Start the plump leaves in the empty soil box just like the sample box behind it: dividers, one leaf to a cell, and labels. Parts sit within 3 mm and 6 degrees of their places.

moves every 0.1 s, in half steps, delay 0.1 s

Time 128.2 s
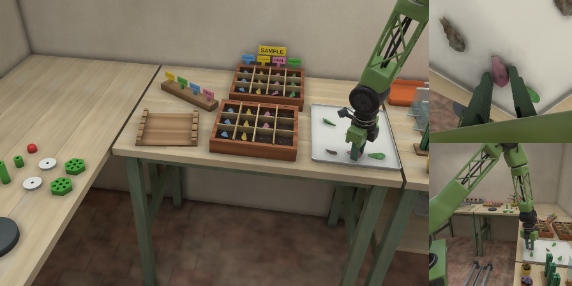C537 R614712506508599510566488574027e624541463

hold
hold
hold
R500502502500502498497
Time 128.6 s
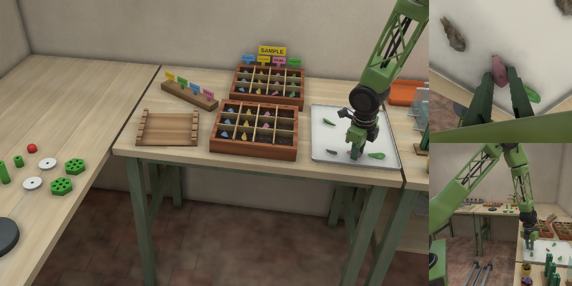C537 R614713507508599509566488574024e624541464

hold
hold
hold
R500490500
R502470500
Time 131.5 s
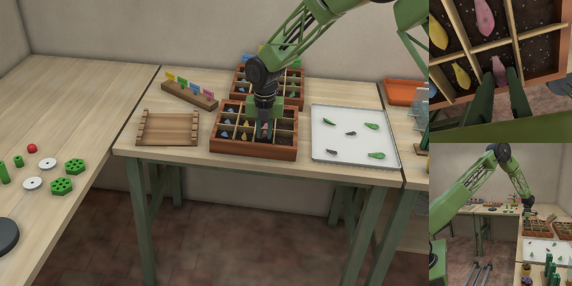C537 R541701514506600499598494483022e586553454

R500520498
R502512500
R500506500
R500502500
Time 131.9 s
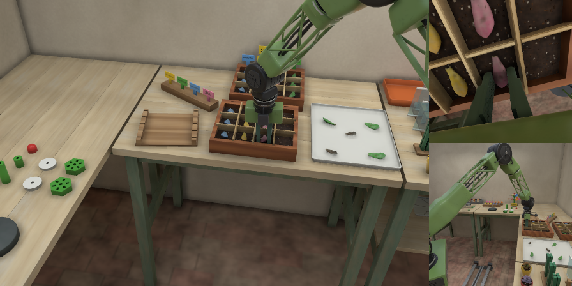C537 R541705514506600499598494483022e585555455

hold
hold
R500500500500500500507
hold
hold
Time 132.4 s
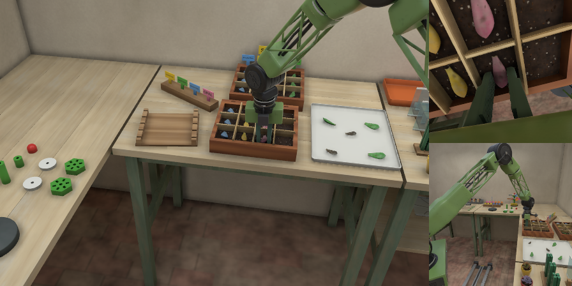C537 R541705514506600499598494483022e585555455

hold
hold
hold
R500478500
R506456502500498500500
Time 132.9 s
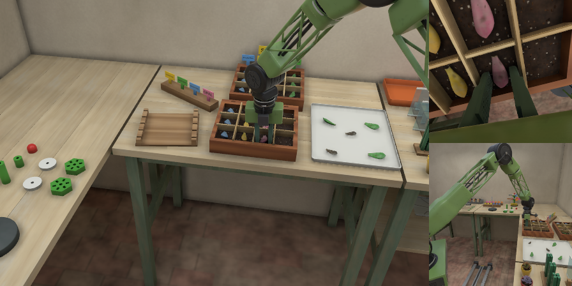C537 R541705514506600499598494483029e585555455

R537448512500488500500
R573460522500478498496
R600476532500470498500
R614490536500464498500
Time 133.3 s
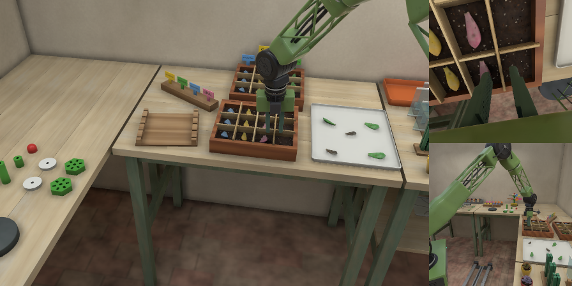C537 R551695517507600500600493494027e592549454

R622500541498462498500
R622500539500462498500
R622500537500462496500
R622502537500462496500
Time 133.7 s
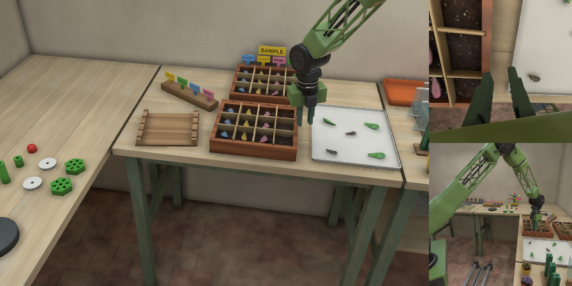C537 R577695526508600502597492522025e607544458

R622500539502464496500
R620500539502464498500
R620498539500462498500
R622502541500462496500
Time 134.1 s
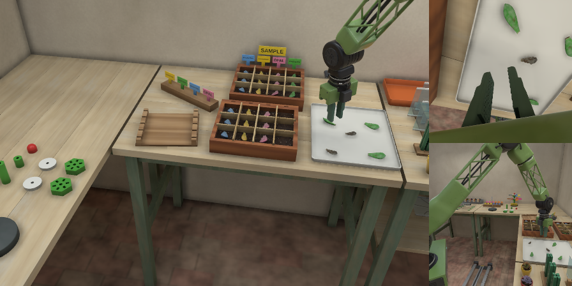C537 R603695534508600505587490548025e622542463

R622500539502462496500
R618502539502464498500
R612516536502466498500
R598534533502470498500
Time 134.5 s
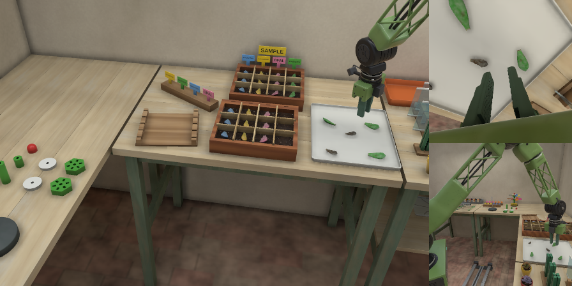C537 R629695543508599508571489570025e638541468

R563544519502480498500
R526544507
R504530502
R500512500500500500500
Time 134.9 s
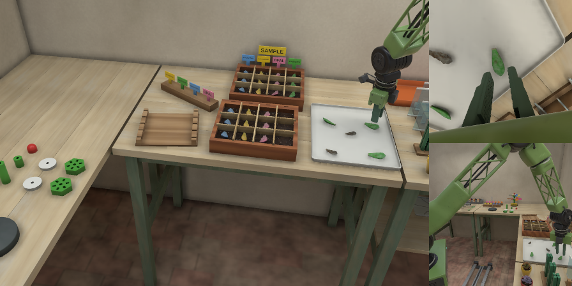C537 R640704546508599510562487578025e647546475

hold
R500498500
R500504502
R500516500
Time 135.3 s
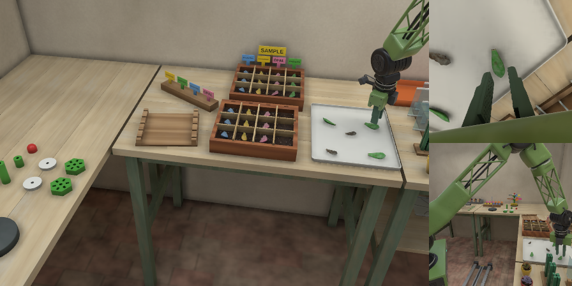C537 R640705546508599510562487578025e647547476

R498532500
R498538500
R500532500
R500518500
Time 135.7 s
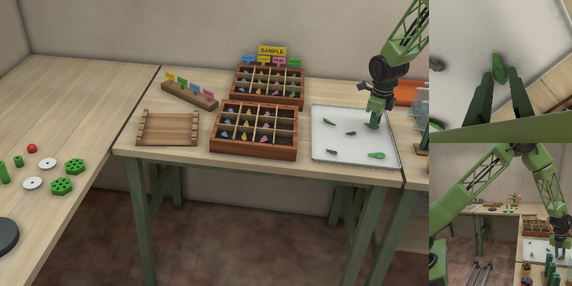C537 R640711546508599510562488578025e646550479

R500508500
R500502500
hold
R500504500500500500497
hold
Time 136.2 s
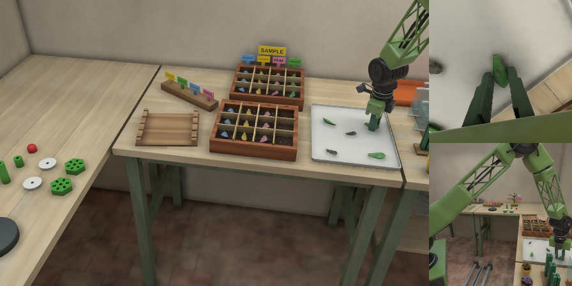C537 R640713546507599510562488578025e646552480

hold
hold
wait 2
R500502502500500498497
hold
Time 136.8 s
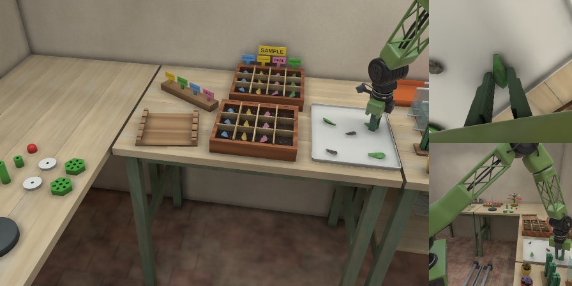C537 R640713546507599510562488578022e646552480

hold
hold
R502490500
R502468500
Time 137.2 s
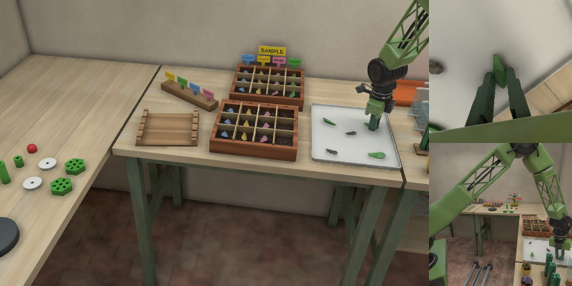C537 R640713546508599510562487578020e646552480

R490438499500504500500
R472414500500512502500
R440424501500524502500
R404456501498538502500
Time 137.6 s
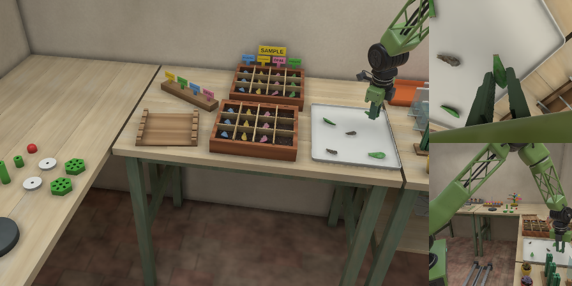C537 R636699546508599509567488574020e645545473

R380488503498546502500
R374500503498550502500
R374500503498550502500
R374502503498550502500
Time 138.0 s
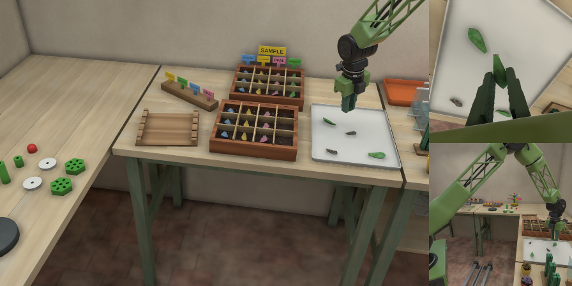C537 R611695547509599505588490547020e631545470

R374502503500550504500
R374500501500550504500
R376502503500548504500
R378500503500548504500
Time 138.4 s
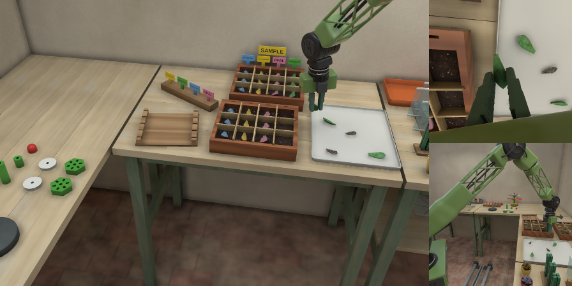C537 R584695547509600501599491512020e615552471

R396500502500542504500
R422502502500530502500
R454500501500518502500
R480500501
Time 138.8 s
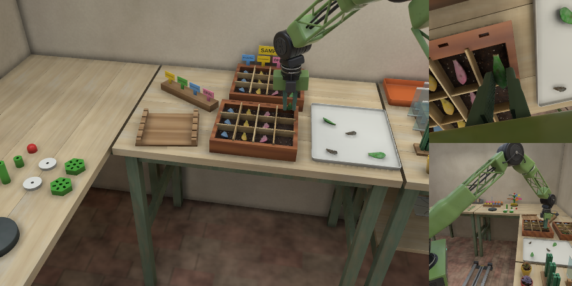C537 R564695548507600499599493485020e603558471

hold
hold
hold
R502514500502498500500
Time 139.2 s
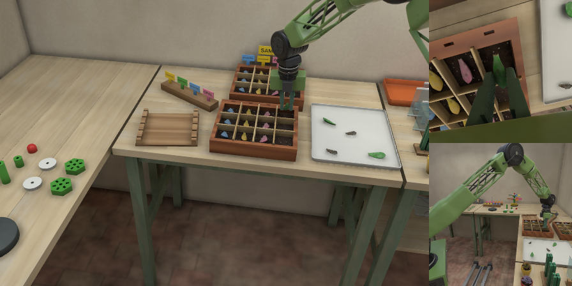C537 R562695548506600498598493483020e602559471

R502528500502494500500
R500536500
R500534500
R500528500
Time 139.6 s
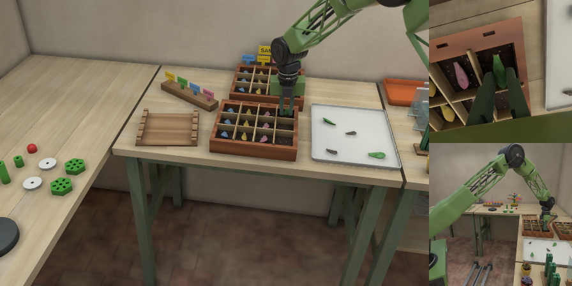C537 R563701548506600499599494486020e601561472

R500520500
R500512500
R500506500
hold
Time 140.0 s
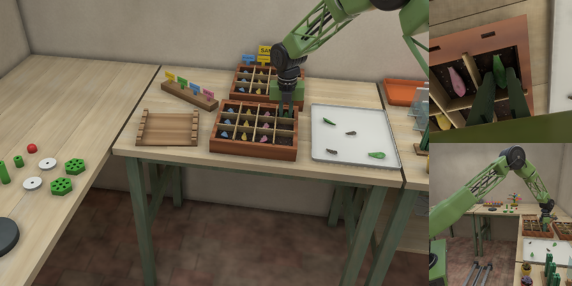C537 R563705548506600499599494486020e600564474

hold
R500500500500500500505
hold
hold
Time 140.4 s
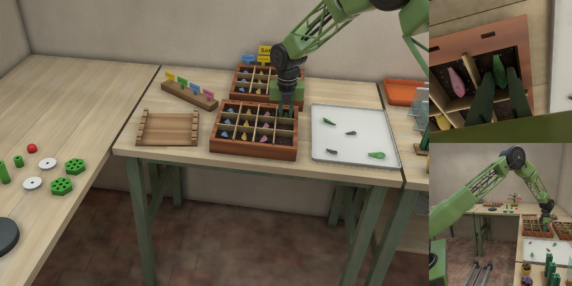C537 R563705548506600499599494486025e600564474

hold
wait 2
R500478500
R502458500500502500500
R510448501500516500500
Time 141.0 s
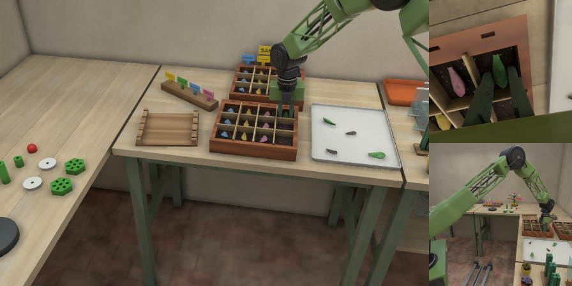C537 R562704548506600499599494486025e600563473

R520458503498532500503
R528474504498544498500
R532490504500550498500
R534502506500554498500
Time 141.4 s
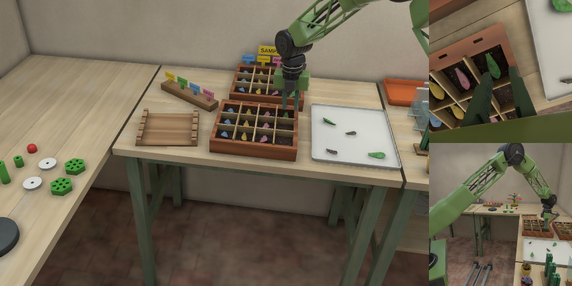C537 R566695548506600498594493466028e604558471

R536502506498556500500
R536500504498556500500
R534500504498554498500
R534500504498554498500
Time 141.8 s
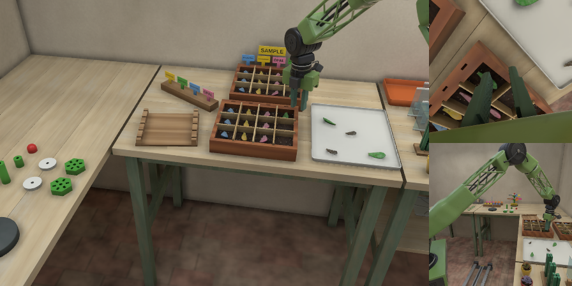C537 R574695549505600494572492431028e609558473

R534502506498554498500
R534500506500554500500
R532500506500554500500
R534500504498554500500
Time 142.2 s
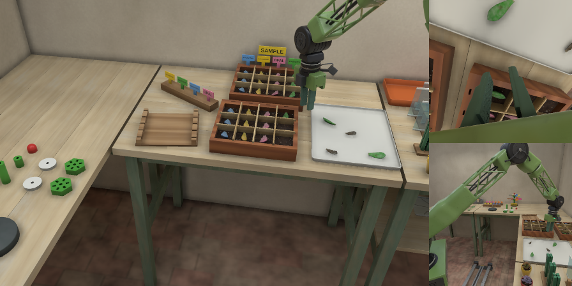C537 R581695550504600492539491408028e614557475

R532500504498554500500
R534498506498554500500
R532498508498554500500
R532500508498554500500
